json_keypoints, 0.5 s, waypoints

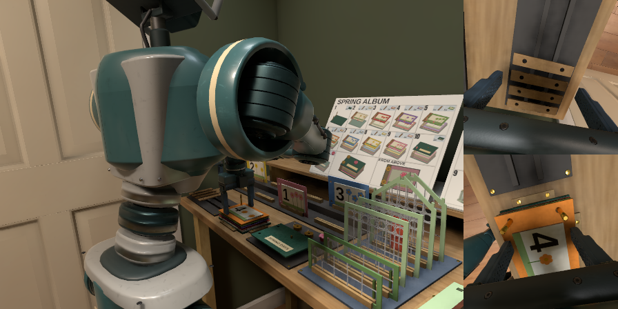R 356 155 38, 1 0 -100, 97 -24 1, 86. L 416 383 62, 0 0 -100, -97 24 0, 109. Base. Camera -300 -516 409, 68 71 -20, 71 -70 -7
{"right": {"points": [354.8, 155.1, 158.3, 304.5, 167.5, 37.8, 407.2, 142.0, 38.8]}, "left": {"points": [415.9, 382.8, 182.1, 353.1, 398.0, 62.1, 478.7, 367.3, 62.1]}, "base": [0.0, 0.0, 0.000]}

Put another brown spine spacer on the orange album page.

{"right": {"points": [354.5, 143.7, 200.0, 301.0, 156.7, 79.5, 410.0, 130.3, 80.5]}, "left": {"points": [414.1, 375.7, 179.1, 351.2, 390.9, 59.1, 476.9, 360.2, 59.1]}, "base": [-0.2, 0.0, 0.000]}
